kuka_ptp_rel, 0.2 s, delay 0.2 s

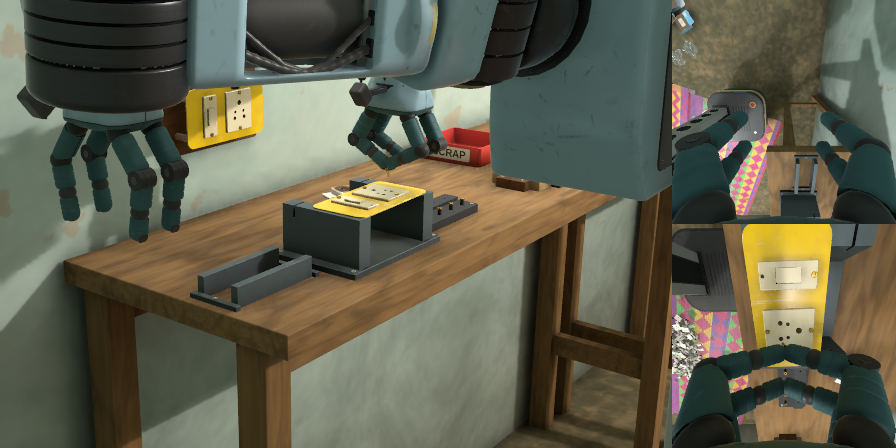R joints 100 50 -110 119 -90 76 -113, 408 -149 98, 0 -1 -100, 100 0 0, 0, tips 19 -5 109, 19 7 110, -19 5 108, -19 -5 108. L joints 104 80 -99 125 -86 93 44, 380 329 164, 0 0 -100, 100 0 0, 75, tips 19 46 131, 19 -45 131, -19 -45 131, -19 45 131. Torso joints 673. Base. Camera -311 898 434, 59 -75 -31, -79 -62 0

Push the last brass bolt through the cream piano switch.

R: PTP_REL {A1 -0.65, A2 -1.86, A3 0.24, A4 -0.68, A5 -0.34, A6 -0.21, A7 1.28}
L: PTP_REL {A1 0.02, A2 -0.03, A3 0.01, A4 0.06, A5 0.01, A6 0.03, A7 0.08}
L: GRIP(75.1)
